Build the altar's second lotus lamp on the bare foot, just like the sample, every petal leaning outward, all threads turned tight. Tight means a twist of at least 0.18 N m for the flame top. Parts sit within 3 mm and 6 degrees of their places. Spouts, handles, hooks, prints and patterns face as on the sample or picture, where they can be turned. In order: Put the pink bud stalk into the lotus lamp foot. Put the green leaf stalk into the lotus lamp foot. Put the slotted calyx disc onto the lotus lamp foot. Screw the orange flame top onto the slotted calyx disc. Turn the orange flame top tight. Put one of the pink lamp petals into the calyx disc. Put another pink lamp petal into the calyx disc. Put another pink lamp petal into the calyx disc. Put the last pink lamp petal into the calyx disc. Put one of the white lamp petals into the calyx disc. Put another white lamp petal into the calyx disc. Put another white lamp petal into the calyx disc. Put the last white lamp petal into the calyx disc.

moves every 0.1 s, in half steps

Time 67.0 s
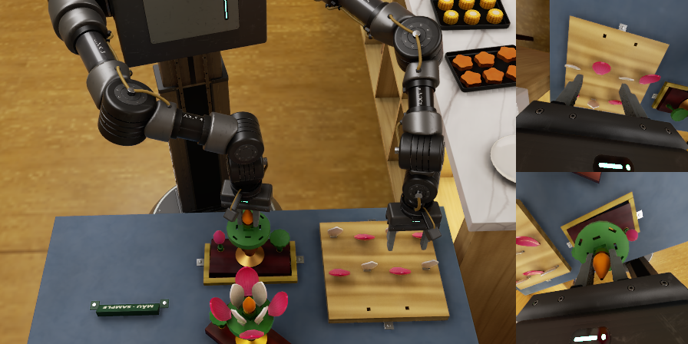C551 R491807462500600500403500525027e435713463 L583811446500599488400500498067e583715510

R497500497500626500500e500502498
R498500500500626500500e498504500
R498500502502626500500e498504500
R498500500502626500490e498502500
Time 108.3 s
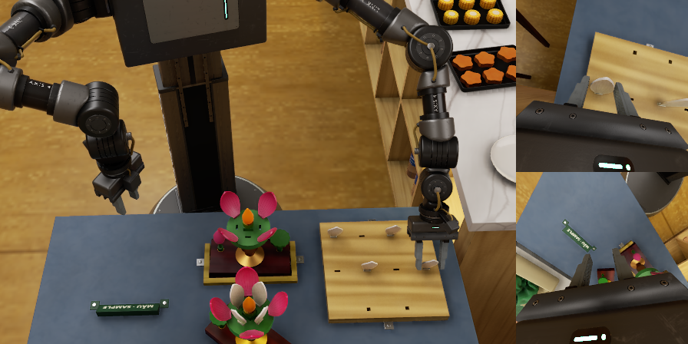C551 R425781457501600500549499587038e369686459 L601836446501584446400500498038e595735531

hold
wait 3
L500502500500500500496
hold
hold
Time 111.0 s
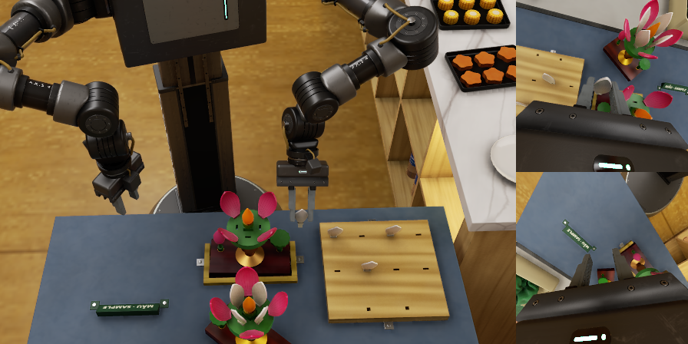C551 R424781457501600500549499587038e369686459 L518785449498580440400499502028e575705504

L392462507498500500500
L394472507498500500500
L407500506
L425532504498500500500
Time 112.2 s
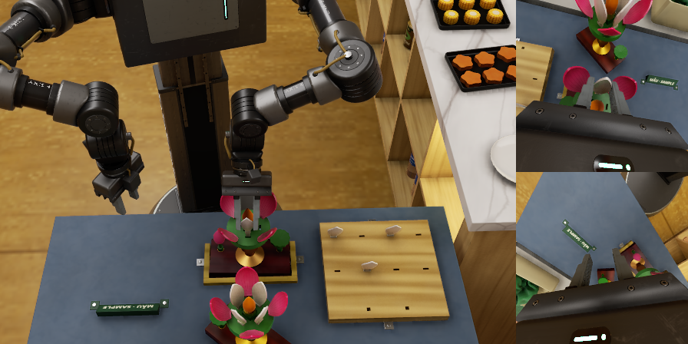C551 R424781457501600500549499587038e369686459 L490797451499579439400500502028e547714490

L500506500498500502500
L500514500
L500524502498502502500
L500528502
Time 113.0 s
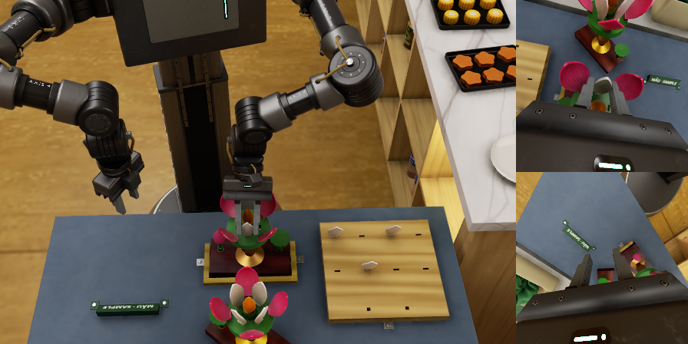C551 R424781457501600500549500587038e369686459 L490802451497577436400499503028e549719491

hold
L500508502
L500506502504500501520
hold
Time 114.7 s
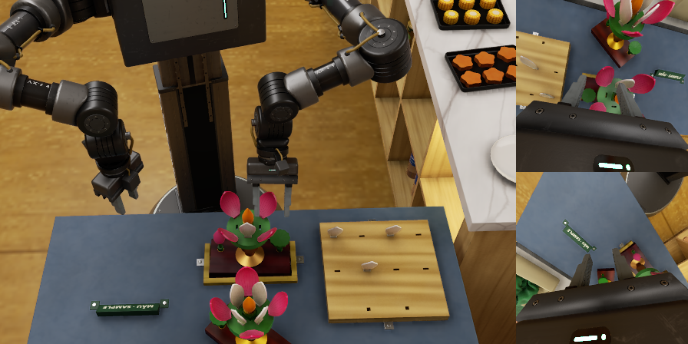C551 R424781457501600500549499587038e369686459 L508791455498587450400499501056e565706497

L608538485529500500500
L603534486529498500500
L603534486529498500500
L605536486529498498500
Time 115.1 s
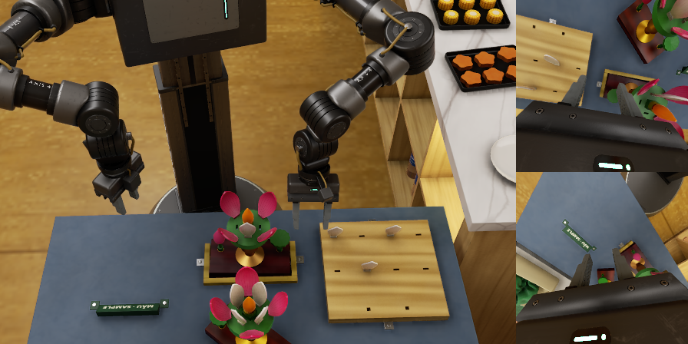C551 R424781457501600500549499587038e369686459 L529799452498595469400498500056e577709505

L609538487527498498500
L607538487527498500500
L601548487527498500500e484516488
L591560487525498499500e466528476
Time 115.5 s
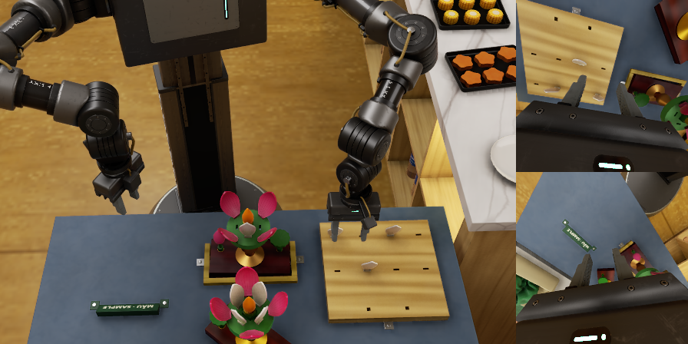C551 R425781457501600500549499587038e369686459 L549806449498599486400498499056e577711506

L572574489519500498500e457546472
L553584491513500497500e450556475
L532592495507500497500e450568477
L517592498
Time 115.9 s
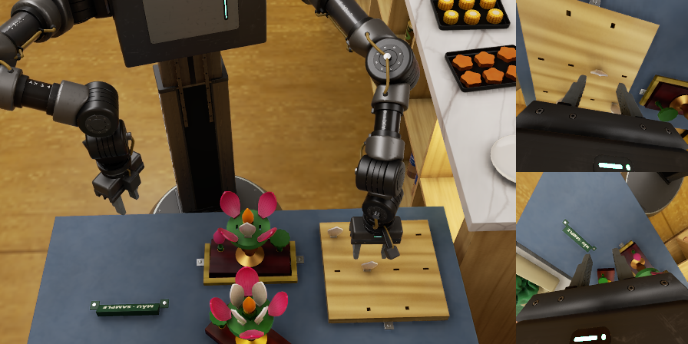C551 R424781457501600500549499587038e369686459 L563824447499600500400499499056e568722500

L506578501500500498500
L502554500
L498526500
hold
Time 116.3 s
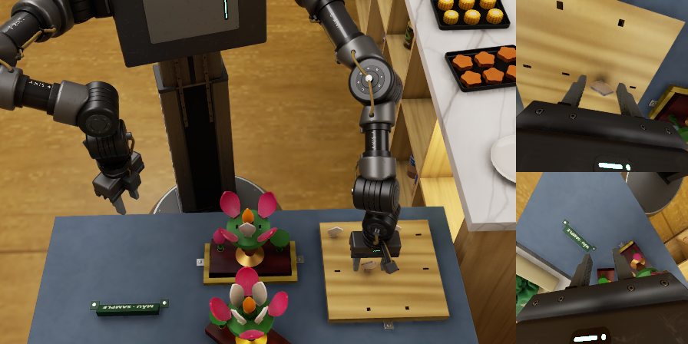C551 R424781457501600500549499587038e369686459 L564836447500600501400500499056e561732499

L500500500
hold
L500500500500500500489
L500500500
L502500500500500500469
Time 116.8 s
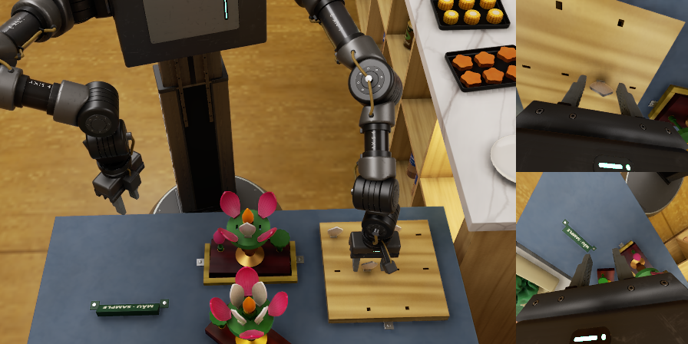C551 R425781457501600500549499587038e369686459 L564836447500600500400500499055e561732499

hold
hold
hold
hold
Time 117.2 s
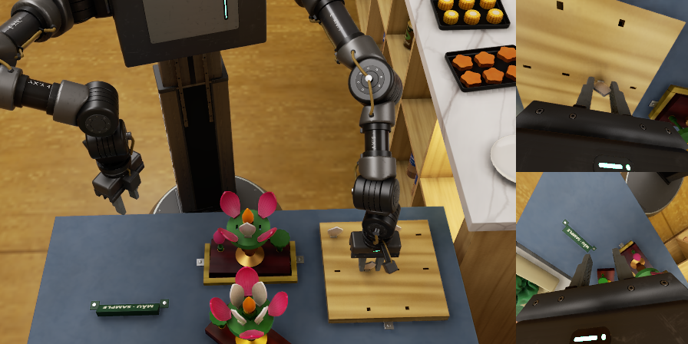C551 R424781457501600500549499587038e369686459 L564836447500600500400500499028e561732499

hold
L500478498500500500496
L498452498
L495424495500502500500
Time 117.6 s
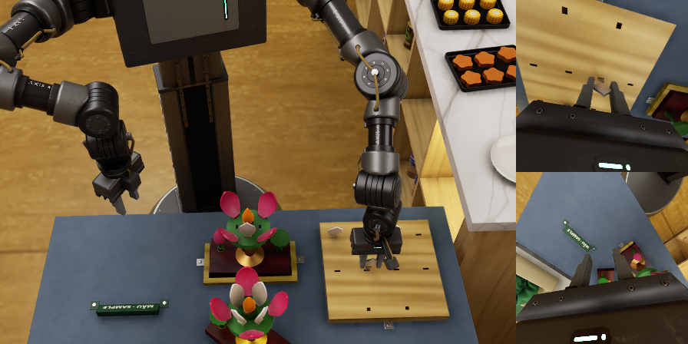C551 R424781457501600500549499587038e369686459 L564832447500600500400500499028e564729499

L486410497502506502500
L469404499502516502500
L450408505500528502500
L428420511500540502500
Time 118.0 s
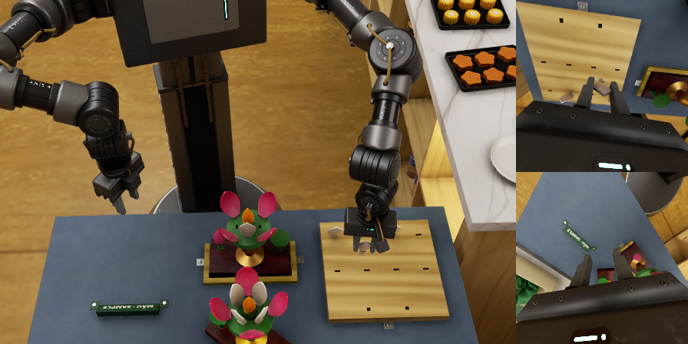C551 R424781457501600500549499587038e369686459 L557811447499600500401499513028e569715500

L415426516500548502500
L406434518501552504500
L404436520501554504500
L404438520499554504500
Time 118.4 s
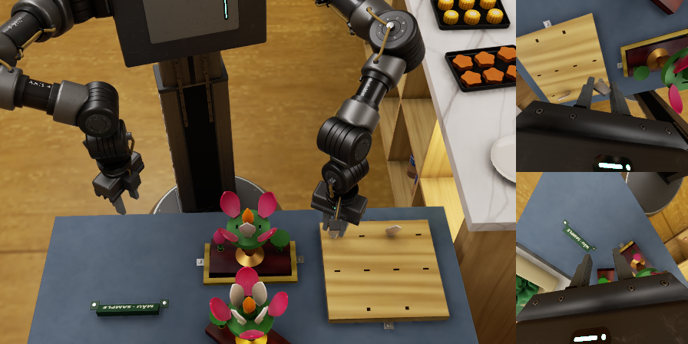C551 R424781457501600500549499587038e369686459 L538797451497600500413497548028e568703499

L404438520499554504500
L402438519499554504500
L404438518499552504500
L404436518497554503500e455444488
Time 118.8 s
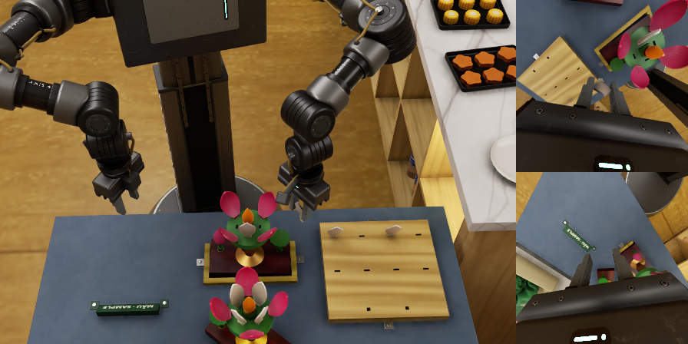C551 R424781457501600500549499587038e369686459 L518784454495600500437497578028e561693496

L404438520497554503500
L402442519497554503500
L402450519497554503500
L398472518497558503500
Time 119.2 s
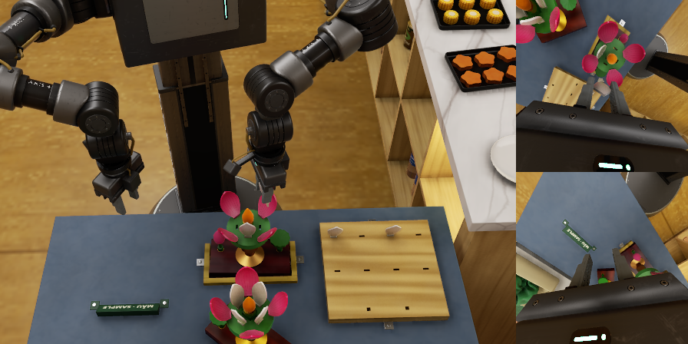C551 R424781457501600500549499587038e369686459 L497773458493600500472498596028e550683494

L400502519497556503500
L421544515497544503500
L446574511497530503500
L472594506498516502500
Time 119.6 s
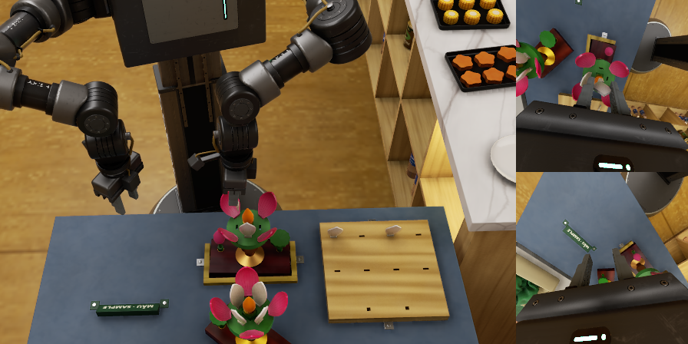C551 R424781457501600500549499587038e369686459 L483781461492600501500499600028e538687490

L489594502498506502500
L498576502
L500552500
L500528500
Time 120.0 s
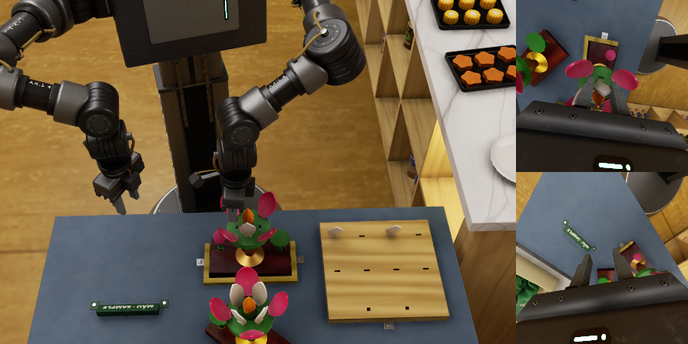C551 R425781457501600500549499587038e369686459 L482798461491600500502500600028e536699487

L500510502500500500500
hold
hold
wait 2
L502500500500502500500
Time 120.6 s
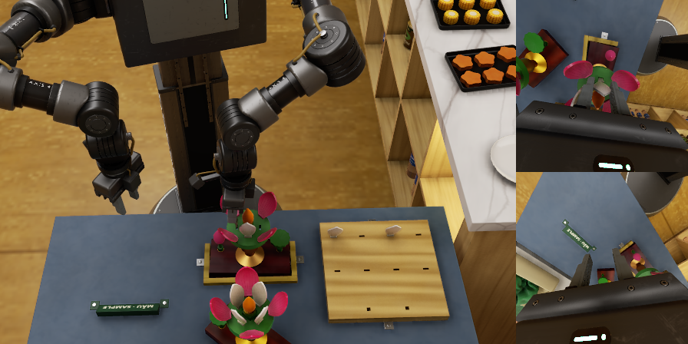C551 R424781457501600500549499587038e369686459 L482798461491600500503500600028e536700487

L502504500
L502508500
L500514500
L500522500
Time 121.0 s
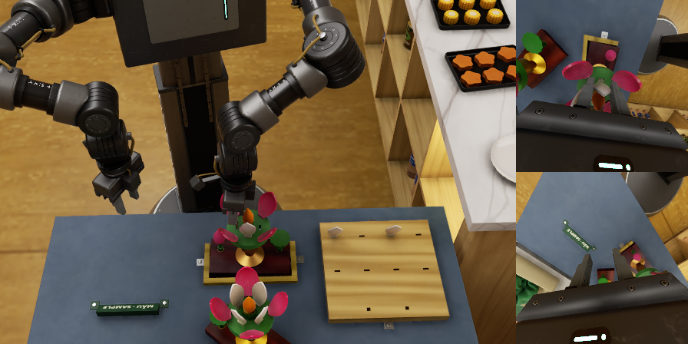C551 R424781457501600500549499587038e369686459 L482800461491600500503500600028e535701487

L502528500
L502526500
L502520498500500500500
L502514498
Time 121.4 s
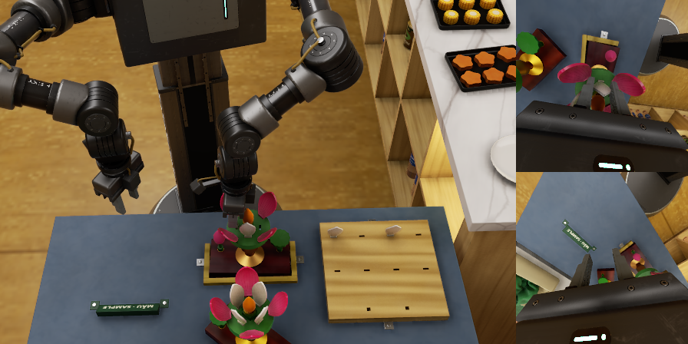C551 R424781457501600500549499587038e369686459 L482803462491600501504499600028e535703487

hold
hold
L502508498
L502504498500500500520
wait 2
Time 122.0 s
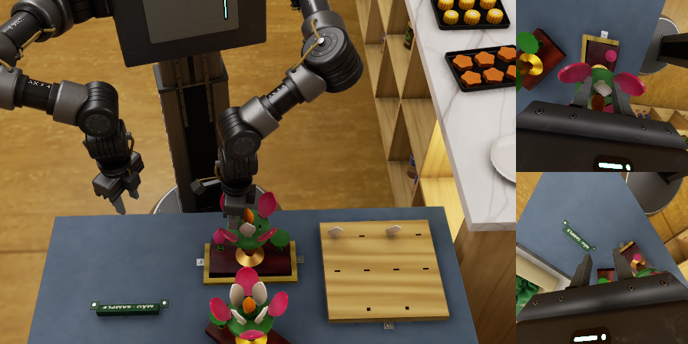C551 R424781457501600500549499587038e369686459 L482804461491600501503500600042e535704487

hold
hold
hold
hold
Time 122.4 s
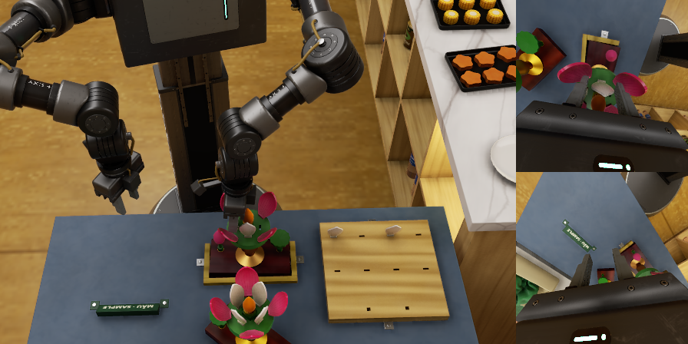C551 R424781457501600500549499587038e369686459 L482804461491600501503500600048e535704487

L500478500
L502452500
L512424501500496500500
L526414504500490500508
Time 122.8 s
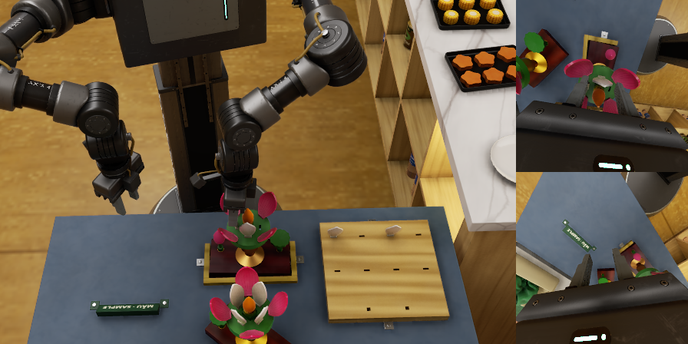C551 R424781457501600500549499587038e369686459 L483795461491600501503500600048e537698488

L556430506502476498500e553444520
L588462511505460497500
L608496511505450497500
L614520513505448497500
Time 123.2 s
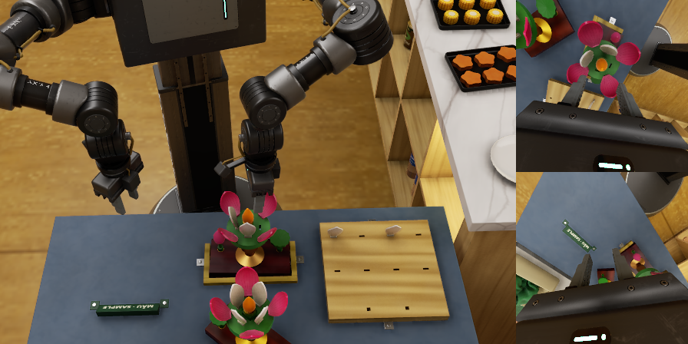C551 R424781457501600500549499587038e369686459 L498786463492600500478498597056e551690493

L613532515505448497500
L612532514505448497500
L612534514503448497500
L614532513503448495500
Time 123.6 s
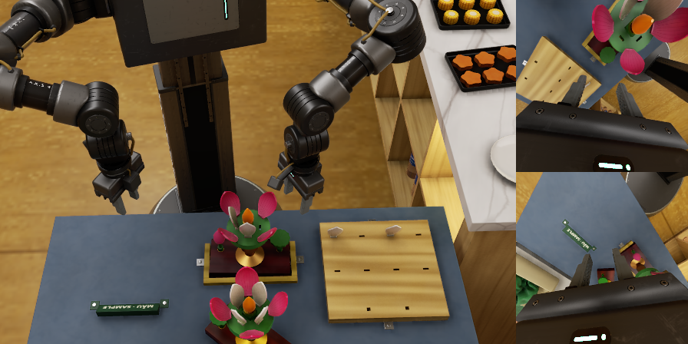C551 R424781457501600500549499587038e369686459 L522792466494600500443496582056e569696500

L613534515503448495500
L614532513503446497500e560518544
L612532514503446497500
L612530512501448496500
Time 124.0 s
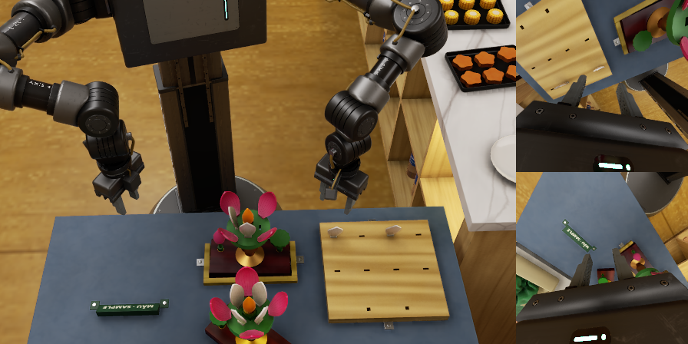C551 R425781457501600500549499587038e369686459 L542798468496600501419496559056e582700509

L612532514501448496500
L610534512501448496500
L606544513501450496500
L598556511501454496500
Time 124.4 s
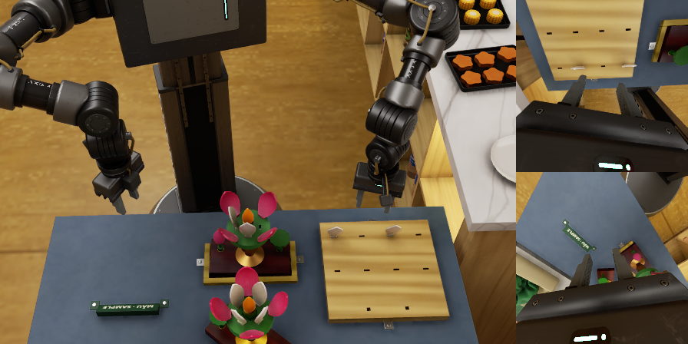C551 R424781457501600500549499587038e369686459 L568807471498600501402498521056e591706519

L580572509500464498500
L560584507498472498500
L536594504498484498500
L518594502498492498500e482558490
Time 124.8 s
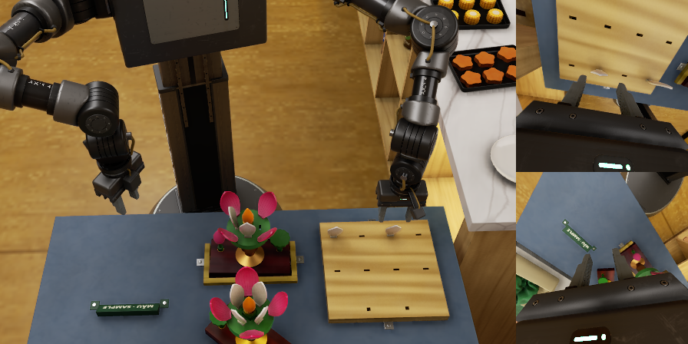C551 R425781457501600500549499587038e369686459 L581821473499600501400499500056e593718521

L506578499e479548485
L500556500
L498530500
hold
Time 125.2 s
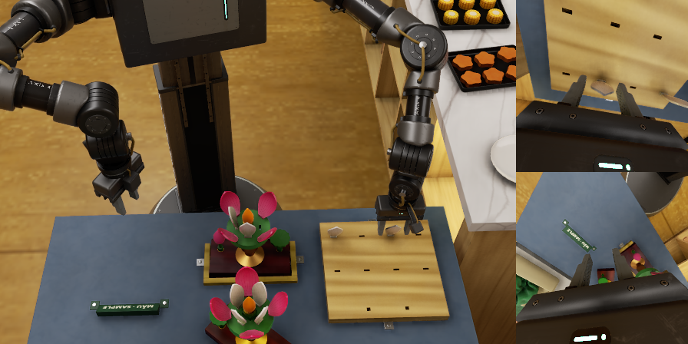C551 R424781457501600500549499587038e369686459 L582836473500600501400500498056e589726519

L500500500500500500500
hold
hold
L498498502500500500489
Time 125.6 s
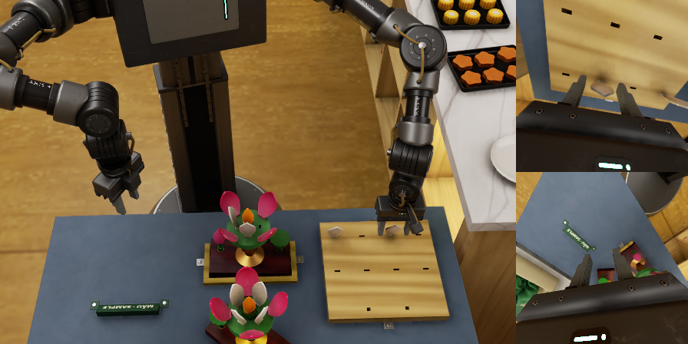C551 R424781457501600500549499587038e369686459 L582836473500600501400500498056e589726519

L498498502500500500469
hold
hold
hold
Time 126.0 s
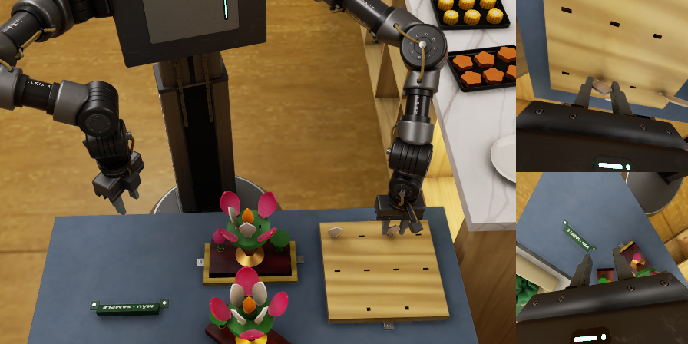C551 R424781457501600500549499587038e369686459 L582836473500600501400500498032e589726519

hold
hold
L498480498
L497456495500498500496
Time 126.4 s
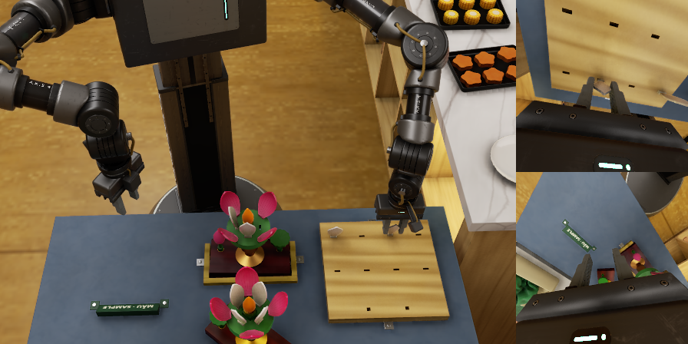C551 R425781457501600500549499587038e369686459 L582833473500600501400500498028e590725519

L486430491500492500500
L468420489500484500500
L437426488500468498500
L413442487501454496500
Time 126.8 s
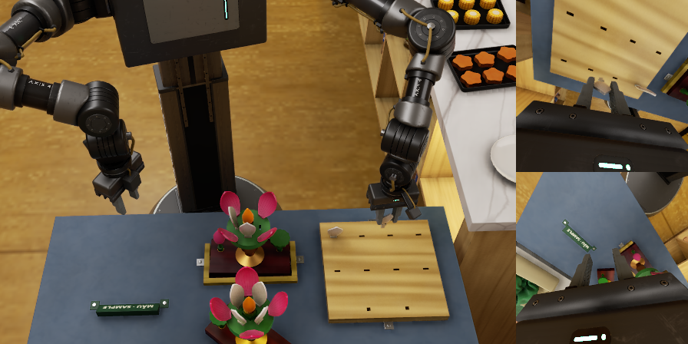C551 R425781457501600500549499587038e369686459 L573819471501600500402501481028e591716519

L399452486499448496500
L397456486498446498500e464486459
L396456487498446498500e457482456
L398456488498446498500
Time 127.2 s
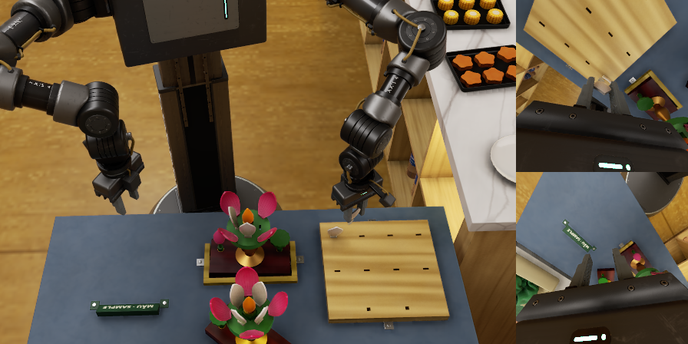C551 R424781457501600500549499587038e369686459 L552809468503600500416503446028e584713512

L398456488498444498500e444480449
L398456488498444498500e434458445
L397454486498446498500e424448446
L395454485497446497500e419444449
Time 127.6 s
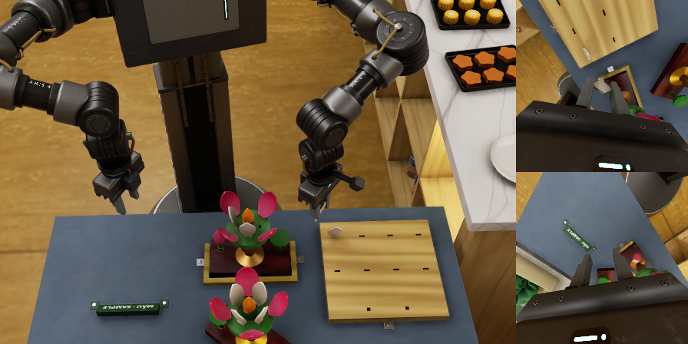C551 R425781457501600500549499587038e369686459 L530800465505600499443503418028e571706501

L396458489497444497500e414446454
L400454488497444497500e409450459
L399454486497446497500e407454465
L401462486496448499500e406462471
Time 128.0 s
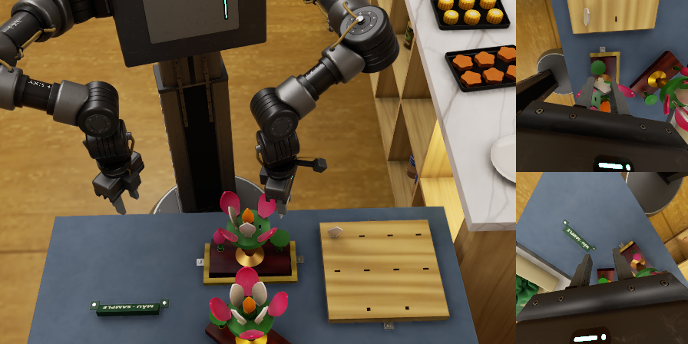C551 R425781457501600500549499587038e369686459 L509791462508600499478501402028e552695492

L420492491496458499500
L446524494498470500500
L472544498498484500500
L492542498
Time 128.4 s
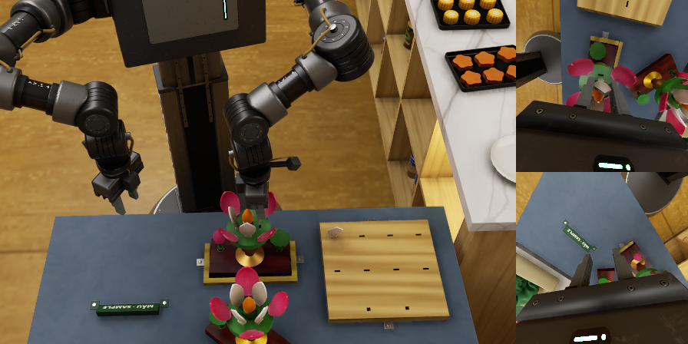C551 R424781457501600500549499587038e369686459 L499795461509600499497499400028e540697488

L502526498
L502510500
L500500500500500500500
hold
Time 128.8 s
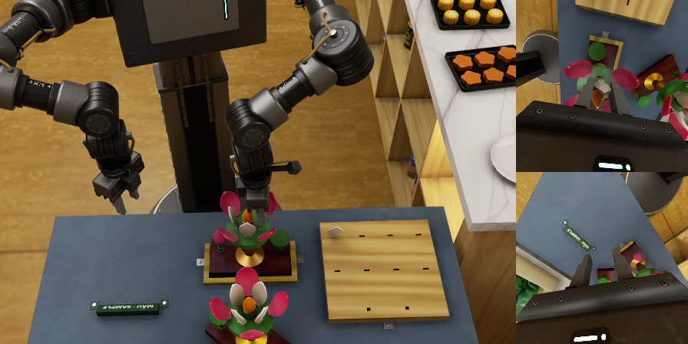C551 R424781457501600500549499587038e369686459 L499798461509600499497499400028e540700488

hold
L500502502
L501506504
L500510502
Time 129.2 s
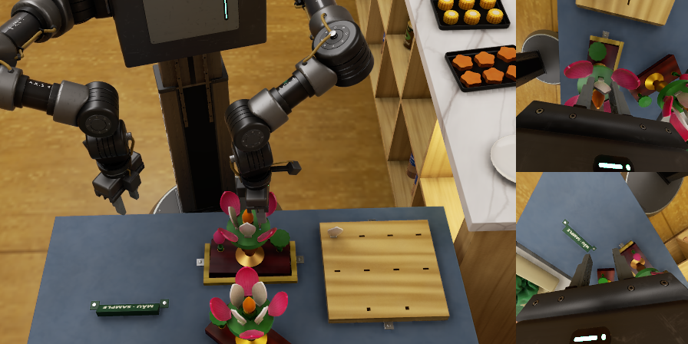C551 R424781457501600500549499587038e369686459 L499798461509600499497499400028e540700488

L500514500
L498520500
L500526502
L498524500
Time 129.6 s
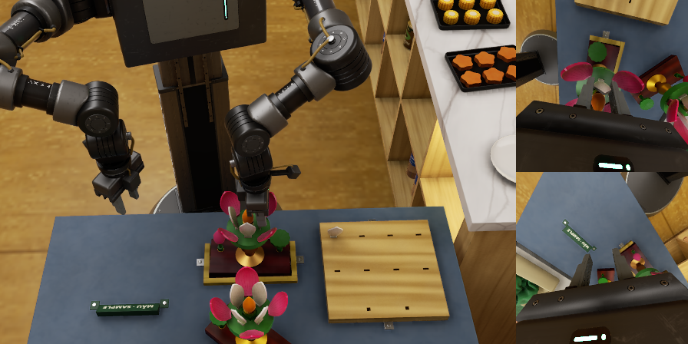C551 R424781457501600500549499587038e369686459 L499802461509600499497499400028e539703488

L498520500500500500500
hold
hold
hold
L500508500
